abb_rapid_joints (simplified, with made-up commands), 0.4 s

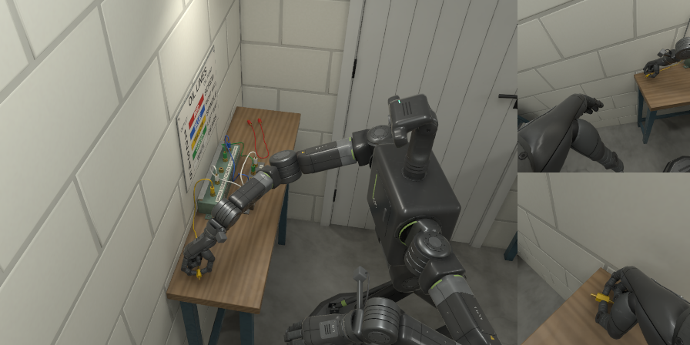R joints 73 8 -68 64 48 -59 60, 637 64 28, -4 39 -92, 100 2 -4, 1, tips 17 35 106, 19 58 107, 6 44 62, -10 42 56, -22 41 51. L joints 99 99 -65 115 107 -77 26, 348 403 256, 0 -34 -94, -100 0 0, 96, tips 15 12 123, 21 -106 124, 4 -106 125, -13 -107 122, -28 -104 102. Torso joints 284. Base. Camera 522 955 1296, -6 -73 -69, -100 8 0
T_ROB_R: MoveAbsJ [72.6,8.1,-68.2,63.8,48.2,-59.0,60.5], v10, fine, tool0;
T_ROB_R: g_MoveTo 1.4;
T_ROB_R: Set_thumb [17.2,34.9,105.9];
T_ROB_R: Set_index [19.3,58.2,106.7];
T_ROB_R: Set_middle [6.3,44.5,62.1];
T_ROB_R: Set_ring [-10.3,42.0,55.5];
T_ROB_R: Set_little [-21.7,40.8,50.7];
T_ROB_L: MoveAbsJ [98.9,99.4,-64.9,115.3,107.3,-77.2,26.3], v10, fine, tool0;
T_ROB_L: g_MoveTo 96.0;
T_ROB_L: Set_thumb [15.1,12.0,123.1];
T_ROB_L: Set_index [21.1,-105.7,124.2];
T_ROB_L: Set_middle [4.0,-106.2,125.3];
T_ROB_L: Set_ring [-12.5,-106.9,121.5];
T_ROB_L: Set_little [-28.1,-104.4,102.2];
Set_torso [283.9];
Set_base [0.0,0.0,0.0];

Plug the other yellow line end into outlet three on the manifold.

T_ROB_R: MoveAbsJ [76.9,13.4,-68.4,77.4,47.7,-71.9,63.5], v200, fine, tool0;
T_ROB_R: g_MoveTo 0.0;
T_ROB_R: Set_thumb [19.1,45.9,100.4];
T_ROB_R: Set_index [20.4,49.2,102.3];
T_ROB_R: Set_middle [6.2,44.6,62.1];
T_ROB_R: Set_ring [-10.3,43.0,55.5];
T_ROB_R: Set_little [-21.5,41.4,50.7];
Set_base [0.0,-0.1,0.0];
